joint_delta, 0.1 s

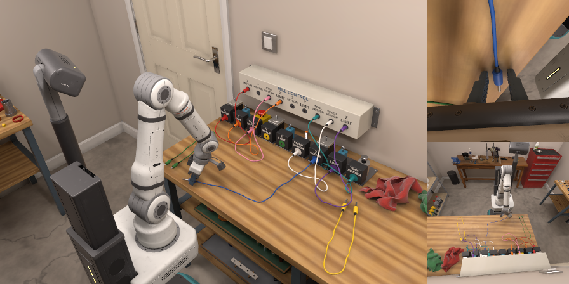R joints -3 11 143 33 40 -140, 334 93 17, -17 34 -92, -90 -43 1, 30. Torso joints 382. Base. Camera -434 -910 1110, 54 60 -59, 69 -71 -9

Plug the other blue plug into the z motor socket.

R500501500500499499471 B500500500
